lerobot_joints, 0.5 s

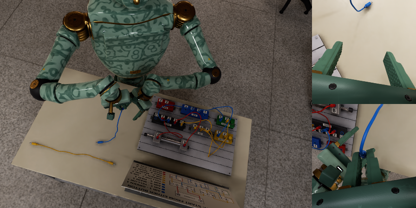R joints 83 37 -63 114 138 -124 123, 405 -110 1133, -3 23 -97, -6 -97 -23, 10. L joints 72 22 -86 118 74 -76 50, 380 -68 1000, 21 -54 -82, -93 -37 1, 71. Torso joints 388. Base. Camera 830 -143 2083, -39 17 -90, 23 97 9
{"right_j1.pos": 83.1, "right_j2.pos": 36.8, "right_j3.pos": -62.7, "right_j4.pos": 114.0, "right_j5.pos": 137.7, "right_j6.pos": -123.9, "right_j7.pos": 122.7, "right_grip.pos": 10, "left_j1.pos": 71.5, "left_j2.pos": 22.1, "left_j3.pos": -85.6, "left_j4.pos": 117.6, "left_j5.pos": 74.1, "left_j6.pos": -75.6, "left_j7.pos": 49.6, "left_grip.pos": 65, "t1.pos": 387.8, "forward.pos": 0.0, "left.pos": 0.0, "turn_left.pos": 0.0}

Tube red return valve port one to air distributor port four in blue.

{"right_j1.pos": 100.1, "right_j2.pos": 45.7, "right_j3.pos": -62.5, "right_j4.pos": 121.2, "right_j5.pos": 151.1, "right_j6.pos": -130.1, "right_j7.pos": 126.1, "right_grip.pos": 0, "left_j1.pos": 62.7, "left_j2.pos": 21.0, "left_j3.pos": -89.0, "left_j4.pos": 112.2, "left_j5.pos": 62.6, "left_j6.pos": -69.2, "left_j7.pos": 45.5, "left_grip.pos": 65, "t1.pos": 386.7, "forward.pos": -0.2, "left.pos": -0.1, "turn_left.pos": 0.0}
